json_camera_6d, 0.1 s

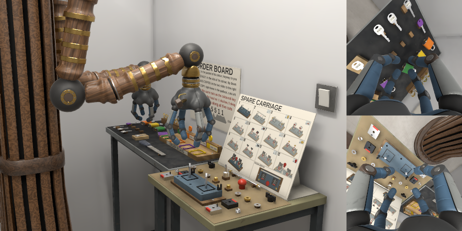R 59 78 1489, 0 97 23, -38 -21 90, 78, tips 0 -49 179, 49 0 179, 0 48 179, -48 0 179. L -143 1 2230, -3 77 64, -51 -56 66, 38, tips 0 29 179, 29 0 179, -1 -29 179, -29 0 179. Base. Camera 598, 0 -97 -23
{"right": {"position": [0.059, 0.078, 1.489], "rotation": [-0.924, 0.087, -0.374, -0.384, -0.211, 0.899], "gripper": 0.078, "thumb": [0.000, -0.049, 0.179], "index": [0.049, 0.000, 0.179], "middle": [0.000, 0.048, 0.179], "ring": [-0.048, 0.000, 0.179]}, "left": {"position": [-0.143, 0.001, 2.230], "rotation": [-0.861, 0.304, -0.408, -0.508, -0.558, 0.656], "gripper": 0.038, "thumb": [0.000, 0.029, 0.179], "index": [0.029, 0.000, 0.179], "middle": [-0.001, -0.029, 0.179], "ring": [-0.029, 0.000, 0.179]}, "base": [0.000, 0.000, 0.000]}

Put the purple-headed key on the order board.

{"right": {"position": [0.059, 0.078, 1.489], "rotation": [-0.924, 0.087, -0.374, -0.384, -0.210, 0.899], "gripper": 0.078, "thumb": [0.000, -0.049, 0.179], "index": [0.049, 0.000, 0.179], "middle": [0.000, 0.049, 0.179], "ring": [-0.048, 0.000, 0.179]}, "left": {"position": [-0.162, -0.002, 2.256], "rotation": [-0.791, 0.304, -0.532, -0.611, -0.456, 0.648], "gripper": 0.038, "thumb": [0.000, 0.029, 0.179], "index": [0.029, 0.000, 0.179], "middle": [-0.001, -0.029, 0.179], "ring": [-0.029, 0.000, 0.179]}, "base": [0.000, 0.000, 0.000]}
